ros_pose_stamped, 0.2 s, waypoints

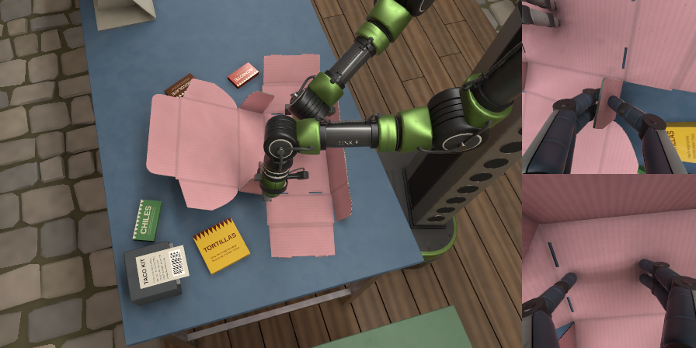R 425 34 18, 0 1 -100, -4 100 1, 87, tips 0 -55 144, 12 49 146, -12 51 146. L 523 216 72, 15 -30 -94, -1 95 -31, 0, tips 0 6 144, 12 -9 147, -12 -9 145. Base. Camera 531 677 1105, 0 -43 -90, -100 -1 0
right_pose: {position: {x: 0.4252, y: 0.0338, z: 0.0180}, orientation: {x: 0.020, y: -1.000, z: -0.007, w: 0.000}}
right_gripper: {position: 0.0874}
right_thumb: {thumb_x: 0.0000, thumb_y: -0.0546, thumb_z: 0.1444}
right_index: {index_x: 0.0115, index_y: 0.0491, index_z: 0.1459}
right_middle: {middle_x: -0.0115, middle_y: 0.0507, middle_z: 0.1460}
left_pose: {position: {x: 0.5235, y: 0.2162, z: 0.0720}, orientation: {x: -0.017, y: 0.985, z: -0.155, w: 0.074}}
left_gripper: {position: 0.0000}
left_thumb: {thumb_x: 0.0000, thumb_y: 0.0062, thumb_z: 0.1443}
left_index: {index_x: 0.0115, index_y: -0.0085, index_z: 0.1470}
left_middle: {middle_x: -0.0115, middle_y: -0.0088, middle_z: 0.1455}
base: {forward: 0.0000, left: 0.0000, turn_left: 0.000}

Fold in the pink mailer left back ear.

right_pose: {position: {x: 0.4247, y: 0.0313, z: 0.0048}, orientation: {x: 0.020, y: -1.000, z: -0.001, w: -0.001}}
right_gripper: {position: 0.0850}
right_thumb: {thumb_x: 0.0000, thumb_y: -0.0517, thumb_z: 0.1452}
right_index: {index_x: 0.0115, index_y: 0.0508, index_z: 0.1470}
right_middle: {middle_x: -0.0115, middle_y: 0.0510, middle_z: 0.1470}
left_pose: {position: {x: 0.4875, y: 0.2141, z: 0.0640}, orientation: {x: -0.005, y: 0.980, z: -0.158, w: 0.122}}
left_thumb: {thumb_x: 0.0000, thumb_y: -0.0147, thumb_z: 0.1323}
left_index: {index_x: 0.0115, index_y: 0.0110, index_z: 0.1374}
left_middle: {middle_x: -0.0115, middle_y: 0.0062, middle_z: 0.1384}
base: {forward: -0.0001, left: 0.0000, turn_left: 0.000}
